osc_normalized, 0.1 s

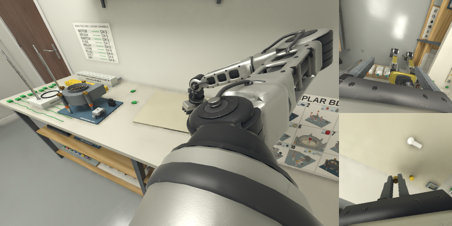R 155 -558 77, 0 0 -100, -68 -73 0, 14. L 299 165 443, 0 0 -100, 0 -100 0, 110. Base. Head -66 38. Camera 74 -79 495, 32 -72 -61, -91 -41 0

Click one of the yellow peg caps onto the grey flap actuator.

[0.095, 0.043, 0.072, -0.004, -0.002, -0.105, 1.00, 0.000, 0.000, 0.000, 0.000, 0.000, 0.000, -1.00, 0.000, 0.000, 0.000, 0.000, 0.000]
